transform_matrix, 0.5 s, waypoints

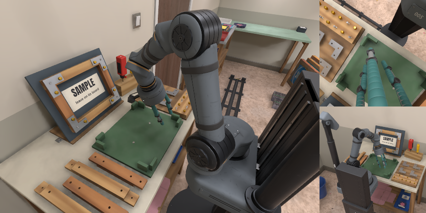R 347 -53 74, -20 -35 -92, -96 24 11, 60. Base. Camera 124 487 582, 32 -72 -62, -89 -46 7
matrix: -0.181 -0.964 -0.196 0.347 -0.904 0.242 -0.352 -0.053 0.387 0.114 -0.915 0.074; gripper: 0.060
base: 0.000 0.000 0.000

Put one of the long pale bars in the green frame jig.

matrix: -0.375 -0.924 -0.075 0.386 -0.915 0.382 -0.130 0.139 0.149 0.020 -0.989 0.072
